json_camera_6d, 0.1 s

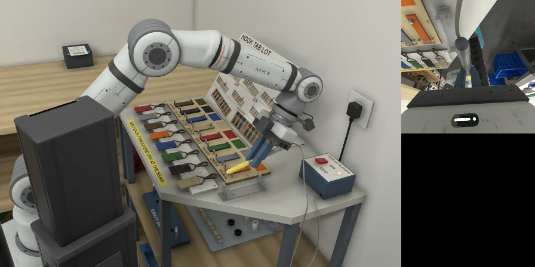R 133 69 1000, -50 82 27, 40 49 -77, 12. Base. Camera 1533, 3 -85 -53
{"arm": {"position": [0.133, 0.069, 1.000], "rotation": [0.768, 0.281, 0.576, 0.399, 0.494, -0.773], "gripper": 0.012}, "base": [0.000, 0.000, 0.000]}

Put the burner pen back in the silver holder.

{"arm": {"position": [0.119, 0.088, 1.044], "rotation": [0.680, 0.402, 0.613, 0.401, 0.496, -0.770], "gripper": 0.000}, "base": [0.000, 0.000, 0.000]}
